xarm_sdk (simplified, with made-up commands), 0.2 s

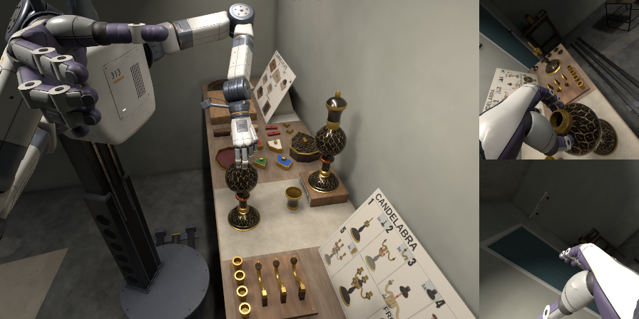R 492 -452 802, 100 -1 2, -1 -100 0, 96, tips 15 -12 123, 21 106 124, 4 106 125, -13 107 122, -28 104 102. L 425 56 281, -1 0 -100, -43 90 1, 49, tips 16 -15 125, 24 -79 126, 7 -78 126, -10 -40 66, -21 -39 59. Base. Camera 665 -672 884, -25 75 -62, 96 28 -5
right.set_servo_cartesian([492.1, -452.5, 801.8, -11.8, -88.7, -168.7])
right.set_gripper_position(850)
right.move_thumb(14.9, -12.0, 123.1)
right.move_index(21.1, 105.7, 124.2)
right.move_middle(3.9, 106.3, 125.3)
right.move_ring(-12.6, 106.7, 121.6)
right.move_little(-28.1, 104.4, 102.2)
left.set_servo_cartesian([424.7, 56.2, 281.4, 179.6, -0.3, -154.8])
left.set_gripper_position(430)
left.move_thumb(15.5, -14.9, 124.8)
left.move_index(23.7, -78.9, 125.6)
left.move_middle(6.5, -78.1, 125.8)
left.move_ring(-9.8, -40.4, 66.1)
left.move_little(-21.4, -39.0, 59.4)
base.move(0.0, 0.0, 0.0)

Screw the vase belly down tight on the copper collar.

right.set_servo_cartesian([492.1, -451.8, 801.9, -12.2, -88.7, -168.3])
left.set_servo_cartesian([425.7, 56.4, 281.5, 179.9, 0.1, -135.5])
left.set_gripper_position(429)
left.move_thumb(15.4, -14.4, 124.8)
left.move_index(23.7, -79.5, 125.6)
left.move_middle(6.5, -78.0, 125.8)
left.move_ring(-9.8, -40.4, 66.3)
left.move_little(-21.2, -39.1, 59.5)
base.move(0.0, 0.1, 0.0)
